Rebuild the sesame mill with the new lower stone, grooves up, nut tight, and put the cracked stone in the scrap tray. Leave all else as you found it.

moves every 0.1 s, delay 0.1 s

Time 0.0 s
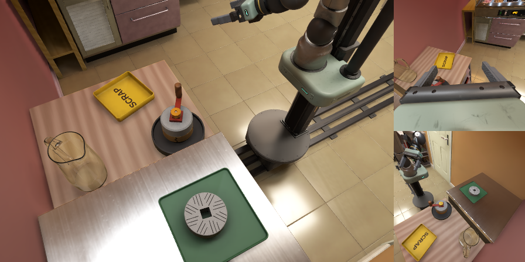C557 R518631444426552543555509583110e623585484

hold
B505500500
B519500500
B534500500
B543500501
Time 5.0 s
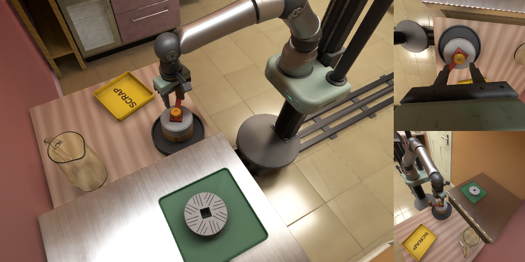C557 R479683396500600500415500447049e562612430

R500500500500554500500
R500500500501554500500
R500500500500554500500
R500500499500554500500
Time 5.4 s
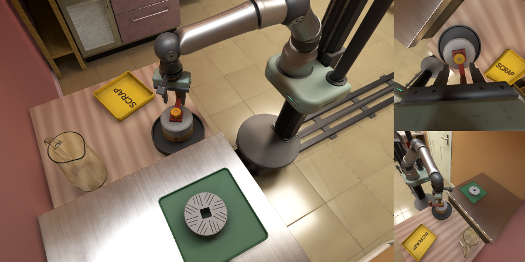C557 R479683396500600500407500536049e564615424

R500501500500550500500
R500501500500531500500e503506491
R500500501
hold
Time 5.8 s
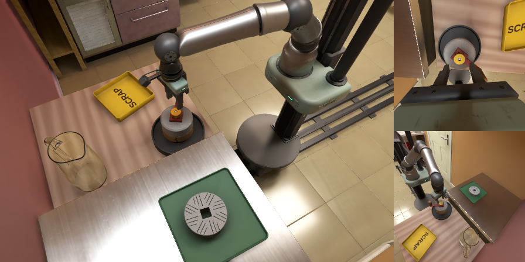C557 R479683396500600500441500581049e566617421

hold
R500510500501500500500
R500522500
R500527499
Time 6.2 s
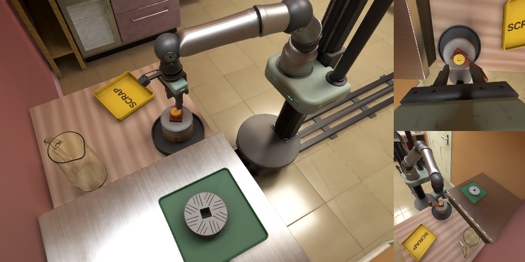C557 R479685397500600500442500582049e566618421

R500527500
R500525500
R500520500
R500511500
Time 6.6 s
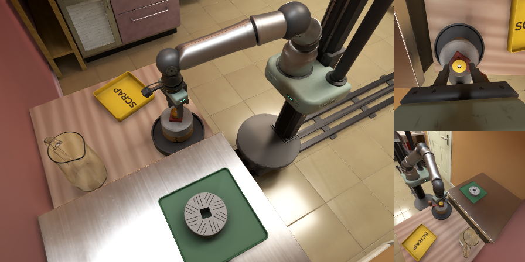C557 R479698396500600501442500582049e565621418

R500505501
hold
R500500500
R500500499500500500460
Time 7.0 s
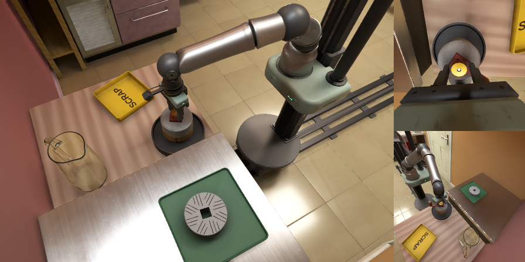C557 R479700397500600501442500582049e564621418

R500500500500500500460
R500500500500500500464
hold
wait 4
R500500500500484500500
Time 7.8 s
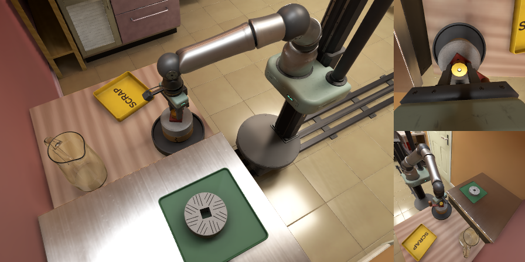C557 R479700396500600501442500582035e564621418

R500500500500468500500
R500500500500455500500
R500500500500447500500
R500500500500444499500
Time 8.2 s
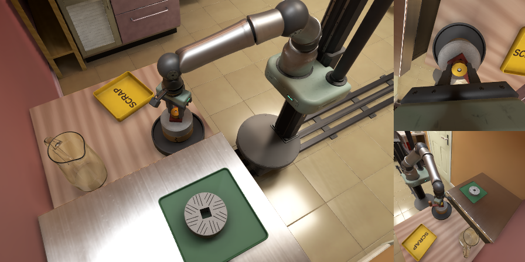C557 R479700396500600501406500533035e563619422

R500500500500445499500
R500500500500445499500
R500500500500445499500
R500500500500445499500
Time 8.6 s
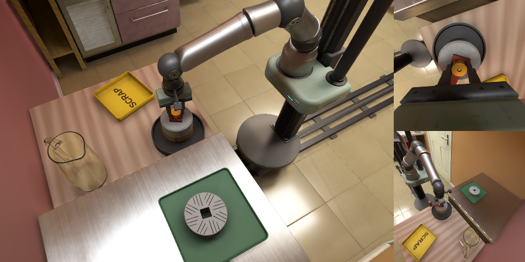C557 R479700396499600500413500451035e560616428

R500500500500445499500
R500500500500445499500e494498509
R500500500500446499500
R500500500501445499500
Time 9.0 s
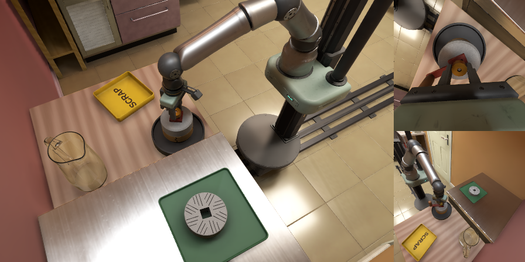C557 R479700396499600500477500403035e558614432

R500500500501445499500
R500500500501445499500
R500500500501445499500
R500500500501445500500
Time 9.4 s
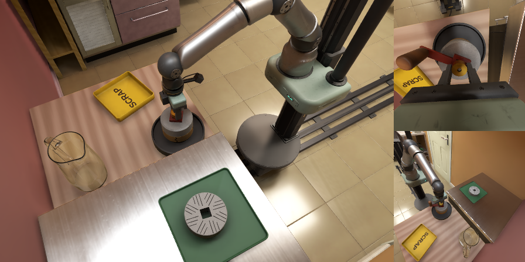C557 R479700396500600500558500418035e554613438

R500500500501445500500
R500500500501446500500
R500500500501445500500
R500500500501445500500
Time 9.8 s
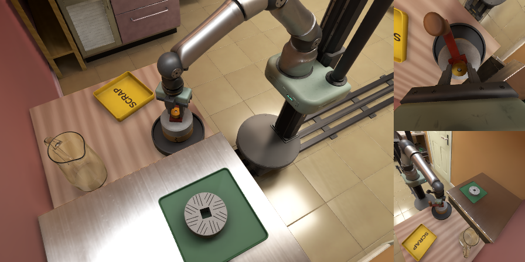C557 R479699396500600500599500488035e551613443

R500500500500445500500
R500500500500445500500
R500500500500446500500
R500500500500446500500
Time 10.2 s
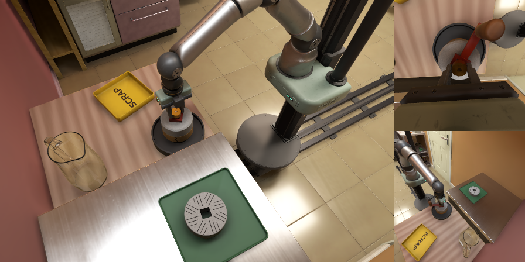C557 R479699396500600500582500558035e549613447

R500500500500445500500
R500500500500445500500e494501508
R500500500500446500500
R500500500500453500500
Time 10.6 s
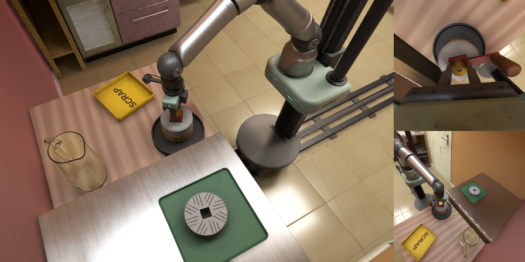C557 R479699396500600500502500600035e545614452

R500500500500463500500
R500500500500479500500
R500500500500493500500
hold
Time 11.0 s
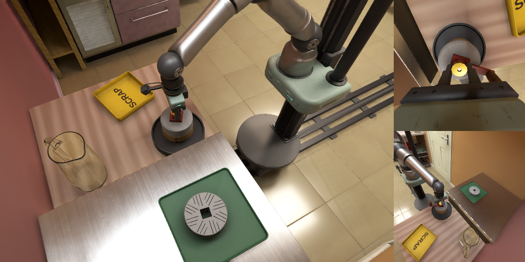C557 R479699396500600500467500595035e543615454

hold
R500500500500515500514
R500500500500532500500
R500500500500544500500
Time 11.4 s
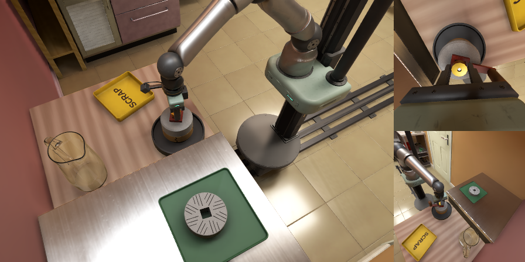C557 R479699396500600500483500598049e544615454

R500500500500551500500
R500500500500554500500
R500500500500555500500
R500500500500555500500
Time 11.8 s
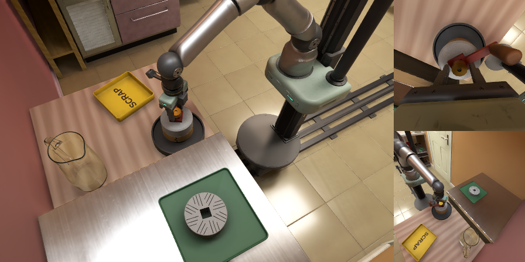C557 R479699396500600500565500576049e547613448

R500500500501555500500
R500499500501555500500
R500500500500555500500
R500500501500555500500
